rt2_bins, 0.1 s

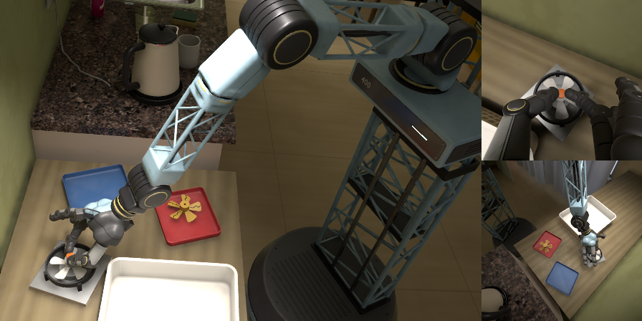R 939 -76 890, 64 -11 -76, -9 -99 7, 9, tips 0 -17 175, 30 104 172, 0 15 178, -30 109 169. Camera 1074 685 1974, -44 -58 -69, -87 47 16

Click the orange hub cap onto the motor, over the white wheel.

0 128 128 126 128 128 128 255 128 128 128 128 125 129 128 128 128 128 128 128
